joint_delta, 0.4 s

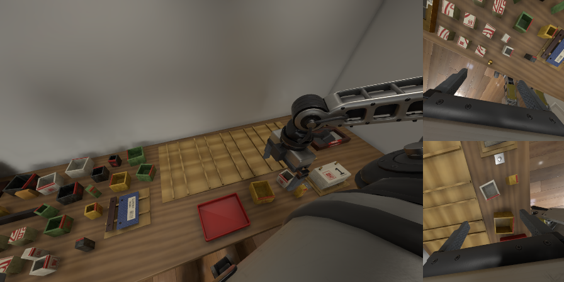R joints 39 105 -61 141 -100 68 -36, 231 -354 94, 0 0 -100, -98 22 0, 110. L joints 89 85 -89 134 90 -90 49, 299 312 154, 0 0 -100, 0 -100 0, 110. Torso joints 410. Base. Head -31 45. Camera 109 -42 485, 61 -36 -71, -52 -86 0

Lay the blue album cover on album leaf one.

R536193559494434738711500 L499500499500498502499500 T501 B500500500
